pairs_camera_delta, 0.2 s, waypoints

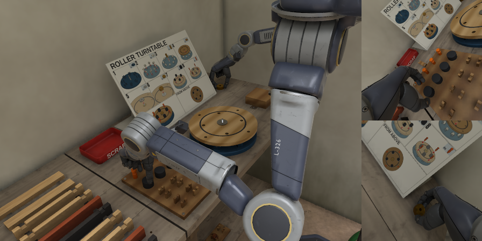R 179 -158 1347, 9 84 53, -95 -9 31, 24, tips 14 28 124, 23 68 125, 5 66 125, -10 43 56, -22 42 51. L -96 144 830, 9 84 53, 42 45 -79, 42, tips 15 -19 125, 24 -75 125, 7 -76 125, -10 -40 66, -21 -39 60. Base. Camera 1413, -9 -84 -53

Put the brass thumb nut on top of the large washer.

R: position x=-2 y=-16 z=-11 grip=-15 thumb thumb_x=+4 thumb_y=+27 thumb_z=-10 index index_x=-2 index_y=-15 index_z=-5 middle middle_x=+0 middle_y=-12 middle_z=-5 ring ring_x=+0 ring_y=+0 ring_z=+0 little little_x=+0 little_y=+0 little_z=+0 | L: position x=+0 y=+0 z=+1 grip=+1 thumb thumb_x=+0 thumb_y=+0 thumb_z=+0 index index_x=+0 index_y=+0 index_z=+0 middle middle_x=+0 middle_y=+0 middle_z=+0 ring ring_x=+0 ring_y=+0 ring_z=-1 little little_x=+0 little_y=-1 little_z=+0 | base forward=+0 left=+0 turn_left=+0.0
